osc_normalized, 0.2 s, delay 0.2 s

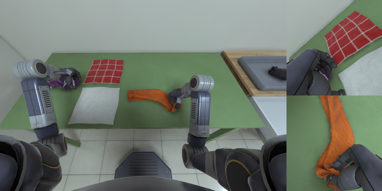R 415 -186 842, -22 -18 -96, 74 61 -29, 2, tips 15 37 125, 20 54 126, 4 56 125, -13 49 122, -28 51 109. L 508 374 932, 0 0 -100, -100 0 0, 52, tips 15 -14 124, 21 -80 125, 4 -80 125, -13 -81 122, -27 -83 109. Base. Head 0 56. Camera 104 1 1411, 56 0 -83, 0 -100 0

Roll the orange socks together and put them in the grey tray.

[0.043, 0.045, 0.015, -0.072, 0.096, 0.026, 1.00, 0.000, 0.000, 0.000, 0.000, 0.000, 0.000, 0.000, 0.000, 0.000, 0.000, 0.000, 0.000, 0.000, 0.000, 0.000, -0.001, 0.003, 0.000, 0.000, 0.000, 0.000, -0.09, 0.000, 0.000, 0.000, 0.000, 0.000, 0.000, 0.000, 0.000, 0.000, 0.000, 0.000, 0.000, 0.000, 0.000, 0.000, 0.000, 0.000, 0.000, 0.000, 0.000]
